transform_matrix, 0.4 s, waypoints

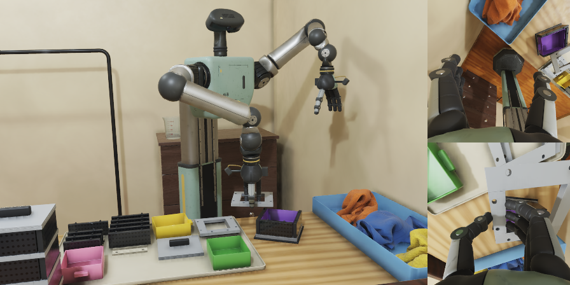R 463 -265 148, -6 8 -99, -62 78 10, 20, tips 0 -19 144, 23 19 146, 0 19 147, -23 19 146. L 482 203 445, 0 0 -100, 0 -100 0, 126, tips 0 76 145, 23 -74 147, 0 -74 147, -23 -74 147. Base. Camera 1373 -1314 607, -71 68 -17, 69 72 -3
right matrix: -0.783 -0.619 -0.060 0.463 -0.622 0.778 0.083 -0.265 -0.004 0.103 -0.995 0.148; gripper: 0.020; thumb: 0.000 -0.019 0.144; index: 0.023 0.019 0.146; middle: 0.000 0.019 0.147; ring: -0.023 0.019 0.146
left matrix: 1.000 0.000 -0.002 0.482 0.000 -1.000 0.001 0.203 -0.002 -0.001 -1.000 0.445; gripper: 0.126; thumb: 0.000 0.076 0.145; index: 0.023 -0.074 0.147; middle: 0.000 -0.074 0.147; ring: -0.023 -0.074 0.147
base: 0.000 0.000 0.000

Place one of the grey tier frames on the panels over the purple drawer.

right matrix: -0.887 -0.458 -0.057 0.522 -0.461 0.880 0.109 -0.215 0.000 0.123 -0.992 0.132; gripper: 0.006; thumb: 0.000 0.002 0.135; index: 0.023 0.008 0.142; middle: 0.000 0.006 0.142; ring: -0.023 0.008 0.142
